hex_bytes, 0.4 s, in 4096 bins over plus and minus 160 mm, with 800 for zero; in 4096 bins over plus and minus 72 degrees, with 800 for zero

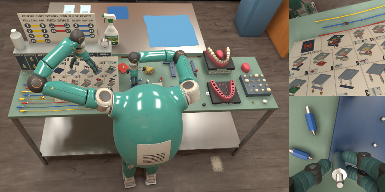R 0 1336 1099, 0 100 0, 28 0 -96, 15, tips 0 -17 145, 12 15 146, -12 16 146. L -285 1081 971, 0 100 -1, -98 0 18, 126, tips 0 75 145, 12 -74 147, -12 -74 147. Base. Camera 1387, 5 81 59, 100 -6 0

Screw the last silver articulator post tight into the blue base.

7E680880280C7FB2D4DCB8007F1800800814801800800800800800800800800800000800800800800800800800800800800800800
